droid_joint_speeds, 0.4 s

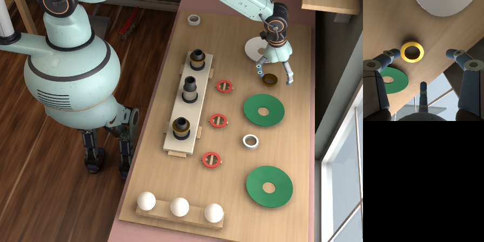R joints 82 69 50 11 48 -8, 74 -727 74, 4 -20 -98, 17 -96 21, 104, tips 0 -61 147, 52 30 147, -52 30 147. Torso joints 283. Base. Camera -1001 -625 1187, 57 14 -81, 23 -97 -1

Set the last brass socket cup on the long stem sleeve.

[-0.01, 0.25, -0.54, -0.08, 0.64, 0.12, 0.42, 0.000, 0.021, 0.000, -0.013, -0.007, 0.000, 0.013, -0.007, 0.000, 0.000, 0.000, 0.000, 0.000]
